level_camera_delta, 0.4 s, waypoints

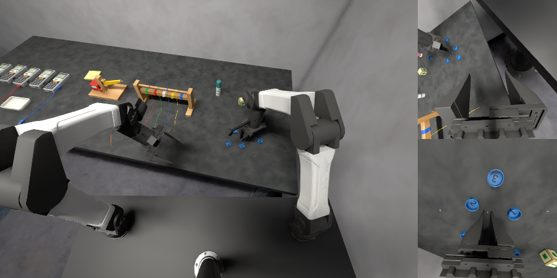R 158 679 419, 3 100 0, -46 1 89, 12. L -116 532 270, 65 76 -9, -45 28 -85, 75. Camera 691, 0 85 52, 100 0 0

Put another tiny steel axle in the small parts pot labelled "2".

R498500502501500501488 L500500500
